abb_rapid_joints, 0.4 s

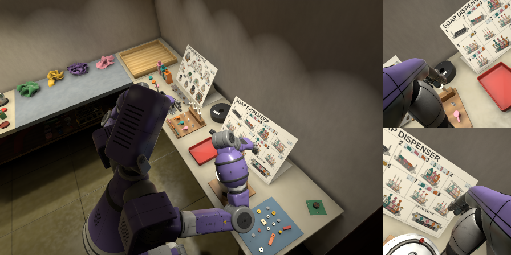R joints 89 20 -43 113 36 -115 54, 523 -60 268, 0 0 -100, 100 0 0, 96, tips 15 -12 123, 21 106 124, 4 106 125, -13 107 122. L joints 20 66 41 136 75 -99 29, 366 359 278, 0 0 -100, -100 0 0, 96, tips 15 12 123, 21 -106 124, 4 -106 125, -13 -107 122. Torso joints 436. Base. Camera 111 -538 1151, 25 63 -74, 87 -48 -11
T_ROB_R: MoveAbsJ [88.7,20.4,-43.2,113.1,35.9,-115.3,53.6], vmax, fine, tool0;
T_ROB_R: g_MoveTo 96.0;
T_ROB_R: Set_thumb [15.0,-12.0,123.1];
T_ROB_R: Set_index [21.1,105.6,124.2];
T_ROB_R: Set_middle [4.0,106.3,125.3];
T_ROB_R: Set_ring [-12.5,106.7,121.6];
T_ROB_L: MoveAbsJ [19.7,66.2,41.1,136.0,74.8,-99.4,28.6], vmax, fine, tool0;
T_ROB_L: g_MoveTo 96.0;
T_ROB_L: Set_thumb [15.0,12.0,123.1];
T_ROB_L: Set_index [21.1,-105.6,124.2];
T_ROB_L: Set_middle [4.0,-106.2,125.3];
T_ROB_L: Set_ring [-12.6,-106.9,121.5];
Set_torso [435.7];
Set_base [0.0,0.0,0.0];

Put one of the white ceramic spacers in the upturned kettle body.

T_ROB_R: MoveAbsJ [88.6,20.4,-43.3,113.0,35.9,-115.2,53.6], vmax, fine, tool0;
T_ROB_R: g_MoveTo 80.1;
T_ROB_R: Set_index [16.4,105.6,124.2];
T_ROB_R: Set_middle [4.5,54.2,101.5];
T_ROB_R: Set_ring [-11.5,58.6,107.7];
T_ROB_L: MoveAbsJ [19.6,66.1,41.0,135.9,74.7,-99.3,28.6], vmax, fine, tool0;
Set_base [0.0,-0.2,0.0];
